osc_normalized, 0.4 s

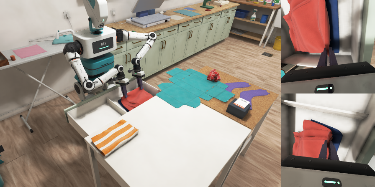R 361 35 62, 29 -1 -96, -95 -7 -29, 9. L 366 227 61, 29 -1 -96, -96 2 -29, 9. Base. Camera 1398 -886 1099, -55 59 -59, 72 70 3

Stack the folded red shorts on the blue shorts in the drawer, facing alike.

[-0.098, 0.010, -0.100, 0.004, 0.121, -0.002, 0.93, -0.097, 0.009, -0.099, 0.001, 0.129, 0.001, 0.93, 0.000, 0.000, 0.000]
